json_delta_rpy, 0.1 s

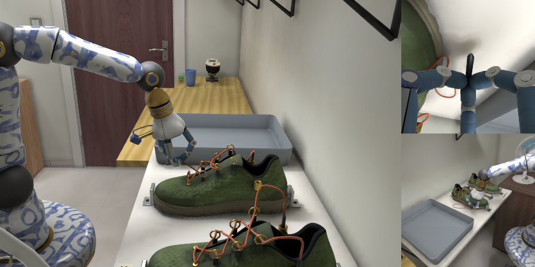R 450 183 1144, 27 11 -96, -6 99 9, 3, tips 0 -10 132, 8 6 132, -6 4 131. Base. Camera 642 -643 1567, -15 92 -37, 99 17 1

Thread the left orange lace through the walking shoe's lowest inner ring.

{"arm": {"position": {"x": -1.1, "y": -5.3, "z": 3.6}, "rotation": {"roll": 0.0, "pitch": -0.3, "yaw": 3.9}, "grip": 0.00}}
